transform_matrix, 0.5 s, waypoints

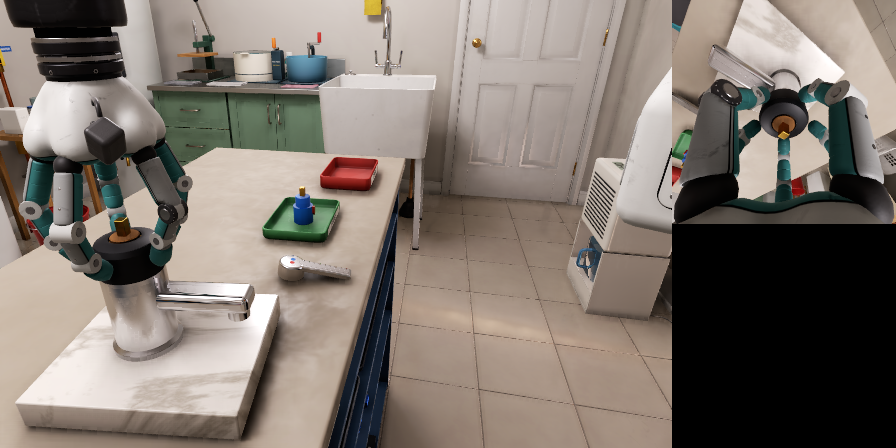R 530 341 145, 0 0 -100, 97 25 0, 65, tips 0 -40 147, 39 -12 147, 24 33 147, -24 33 147, -37 -12 147. Base. Camera 150 504 333, 56 -71 -43, -79 -61 -1
matrix: -0.251 0.968 -0.001 0.530 0.968 0.251 -0.001 0.341 -0.001 -0.002 -1.000 0.145; gripper: 0.065; thumb: 0.000 -0.040 0.147; index: 0.039 -0.012 0.147; middle: 0.024 0.033 0.147; ring: -0.024 0.033 0.147; little: -0.037 -0.012 0.147
base: 0.000 0.000 0.000

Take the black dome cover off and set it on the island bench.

matrix: -0.251 0.968 0.000 0.529 0.968 0.251 0.000 0.341 0.000 -0.001 -1.000 0.140; gripper: 0.050; thumb: 0.000 -0.034 0.145; index: 0.030 -0.009 0.144; middle: 0.017 0.023 0.144; ring: -0.015 0.021 0.144; little: -0.026 -0.008 0.144
